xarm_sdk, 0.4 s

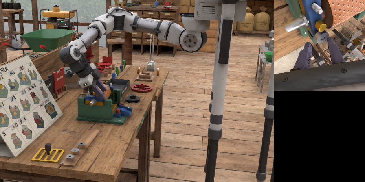R 593 205 936, -45 -43 -78, 11 -90 43, 34. Base. Camera 190 1586 1399, 17 -94 -30, -98 -19 2
arm.set_servo_cartesian([593.0, 204.5, 935.7, 151.5, 27.0, -7.0])
arm.set_gripper_position(266)
base.move(0.0, 0.0, 0.0)

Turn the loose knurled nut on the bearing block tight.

arm.set_servo_cartesian([595.8, 223.1, 928.5, 152.0, 26.8, -7.0])
arm.set_gripper_position(256)
